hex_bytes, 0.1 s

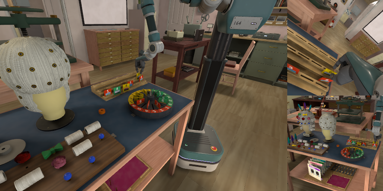R -19 336 923, -8 99 6, -71 -10 70, 6, tips 15 31 124, 15 62 126, 6 44 74, -10 40 66, -21 39 60. Base. Camera 414, 2 50 87, 100 -4 0

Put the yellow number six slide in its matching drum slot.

7FF7FB826800800800F3D80081D7F78037DD801800800800800800800800800800800800800
